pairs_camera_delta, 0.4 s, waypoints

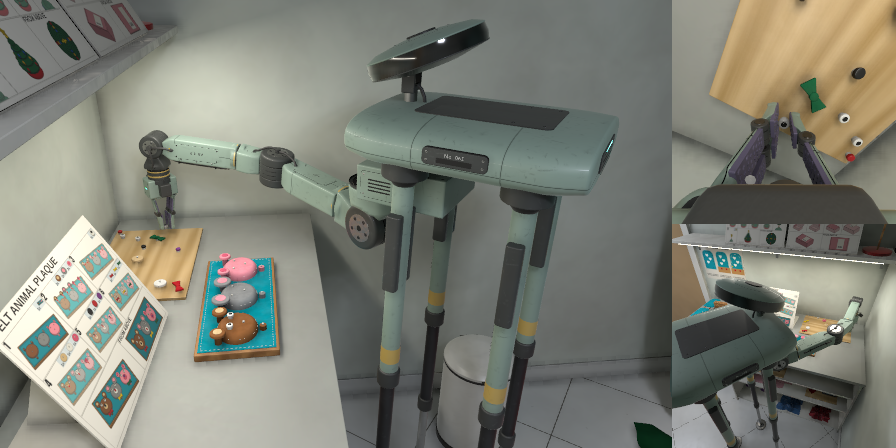R -518 -5 1653, -1 90 43, -80 25 -55, 13. Base. Camera 752, 1 -90 -43

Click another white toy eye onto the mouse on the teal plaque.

position x=+34 y=-32 z=-68 rotation rx=+0.0 ry=-11.4 rz=-5.6 grip=-7 | base forward=+0 left=+0 turn_left=+0.0
